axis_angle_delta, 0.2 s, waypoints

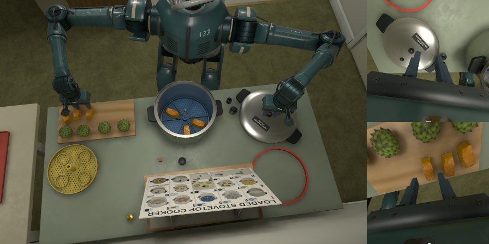R 382 -443 885, 0 0 -100, 20 -98 0, 42. L 359 361 1020, 0 -1 -100, 1 -100 1, 32. Base. Camera 777 60 1962, -34 -4 -94, -13 99 1

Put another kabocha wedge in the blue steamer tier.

right position: 0.0 0.1 -2.5; rotation: -0.04 0.19 -0.98 2.0
base: 0.0 0.0 0.0
